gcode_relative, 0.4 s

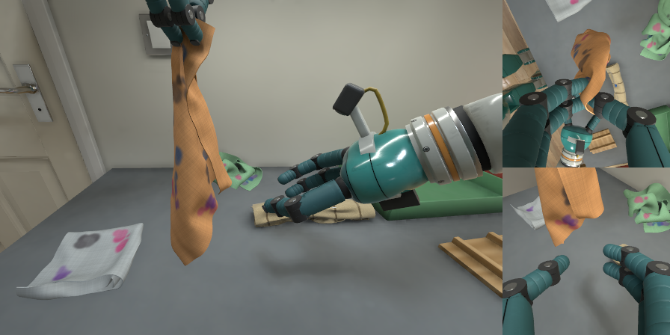R 431 -44 143, 43 70 -57, 85 -52 1, 38, tips 0 -28 146, 12 27 147, -12 27 147. L 461 68 330, 1 0 -100, 95 -31 1, 0, tips 0 5 143, 12 -5 146, -12 -4 145. Base. Head 0 26. Camera 200 0 294, 90 0 -44, 0 -100 0

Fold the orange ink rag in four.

T1 G91 G1 X-7.5 Y13.5 Z1.3 A1.4 B-0.7 C-5.0 S37.7
T2 G91 G1 X-3.5 Y5.4 Z0.0 A-0.4 B0.4 C14.1 S0.0
T2 M100 (index) 0.0 1.4 0.2
